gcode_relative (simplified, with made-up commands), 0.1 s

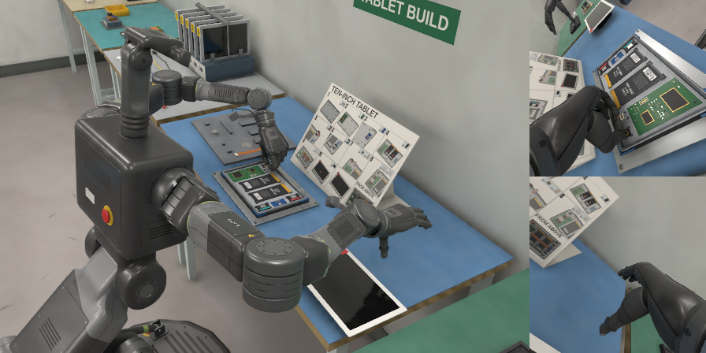R 474 -480 106, 41 -8 -91, 91 -4 42, 96, tips 15 -12 123, 21 106 124, 4 106 125, -13 107 122, -28 104 102. L 517 56 26, 4 9 -100, 19 98 9, 2, tips 17 -34 106, 18 -57 108, 7 -44 65, -10 -42 59, -21 -41 53. Base. Camera -371 -975 878, 54 64 -55, 77 -64 1

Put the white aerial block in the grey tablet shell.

T2 G91 G1 X0.2 Y-0.3 Z-1.1 A0.0 B0.0 C0.0 S0.3
